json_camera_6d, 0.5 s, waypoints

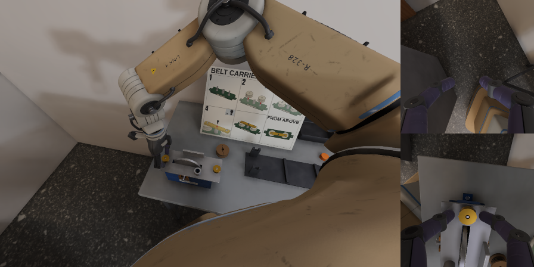R -129 87 560, -1 60 80, 14 -79 60, 36, tips 0 -27 146, 0 25 146. L -537 242 339, -28 40 87, 60 -64 48, 36, tips 0 27 146, 0 -26 146. Base. Head -29 53. Camera 1439, 0 -60 -80
{"right": {"position": [-0.129, 0.087, 0.560], "rotation": [-0.990, -0.114, 0.080, 0.140, -0.788, 0.599], "gripper": 0.036, "thumb": [0.000, -0.027, 0.146], "index": [0.000, 0.025, 0.146]}, "left": {"position": [-0.537, 0.242, 0.339], "rotation": [-0.749, -0.660, 0.063, 0.602, -0.637, 0.482], "gripper": 0.036, "thumb": [0.000, 0.027, 0.146], "index": [0.000, -0.026, 0.146]}, "base": [0.000, 0.000, 0.000], "head": [-0.499, 0.920]}

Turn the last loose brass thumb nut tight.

{"right": {"position": [-0.128, 0.088, 0.562], "rotation": [-0.957, 0.226, -0.180, -0.289, -0.764, 0.577], "gripper": 0.022, "thumb": [0.000, -0.019, 0.145], "index": [0.000, 0.019, 0.145]}, "left": {"position": [-0.537, 0.241, 0.339], "rotation": [-0.749, -0.660, 0.063, 0.602, -0.637, 0.482], "gripper": 0.037, "thumb": [0.000, 0.027, 0.146], "index": [0.000, -0.026, 0.146]}, "base": [0.000, 0.000, 0.000], "head": [-0.499, 0.920]}
